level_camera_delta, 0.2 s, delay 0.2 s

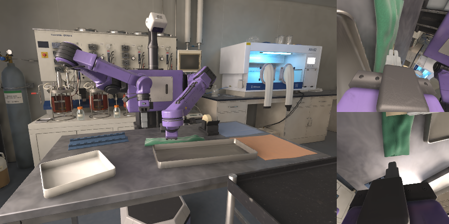R -119 245 876, 4 99 -13, 19 -13 -97, 0. L 9 278 829, -3 58 81, -2 -81 58, 2. Base. Camera 330, 0 20 98, 100 0 0

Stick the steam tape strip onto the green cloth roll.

R500500500 L500509497500500500499
